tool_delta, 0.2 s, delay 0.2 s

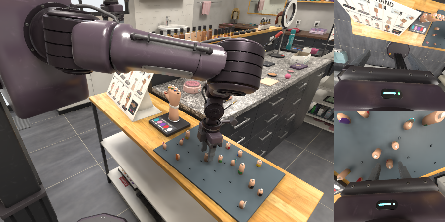R 165 549 602, -1 100 0, 26 0 -97, 49. L -242 159 978, 0 100 0, 71 0 -71, 110. Base. Camera 1437, 0 51 86, 100 -1 0

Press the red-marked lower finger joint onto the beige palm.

R501500519500500500482 L500500500 B500500500
